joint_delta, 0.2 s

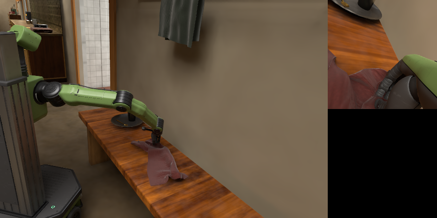R joints -51 95 63 33 89, 377 -624 20, 2 2 -100, 99 16 3, 3, tips 17 42 120, 21 58 124, 3 61 124, -13 60 122. Torso joints 303. Camera -913 -887 796, 92 15 -37, 19 -98 7

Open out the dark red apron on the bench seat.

R499499501498500497t500513495i499489496m501493498r500496500
